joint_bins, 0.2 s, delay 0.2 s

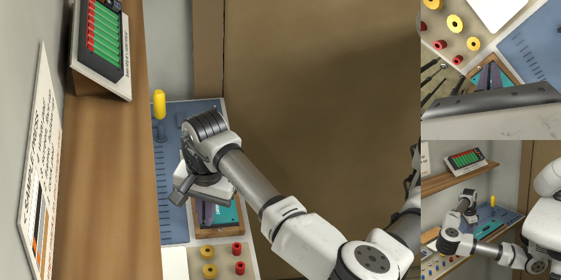R joints -39 107 81 114 71 91 -127, 643 -155 44, 0 0 -100, 77 -64 0, 5. Torso joints 478. Camera 899 635 1021, -23 -69 -68, -95 32 0

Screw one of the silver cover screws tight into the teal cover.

130 120 123 128 133 136 217 0 128
